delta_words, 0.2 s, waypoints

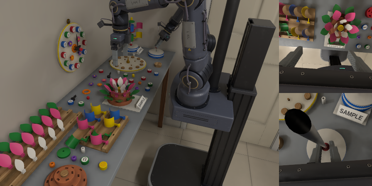R 161 593 1663, -53 84 -10, -18 0 98, 18. L -70 396 931, 0 100 0, 31 0 95, 110. Base. Camera 680, 2 53 85, 100 -4 0

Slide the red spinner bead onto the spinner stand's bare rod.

R right 1 down 18 tipaway 0 close 18 L right 0 tipaway 0 B500500500
